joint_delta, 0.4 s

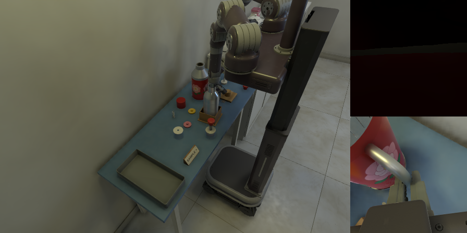R joints 23 74 51 67 -58 -50 -15, 395 -175 97, 50 49 -71, 70 -71 0, 11. L joints -46 75 51 50 1 4 18, 280 -42 33, 0 0 -100, -47 -88 0, 74. Torso joints 941. Base. Camera -188 934 982, 45 -55 -71, -82 -57 -8

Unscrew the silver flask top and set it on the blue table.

R496499505498512498489489 L501474510519501497498500 B500500500
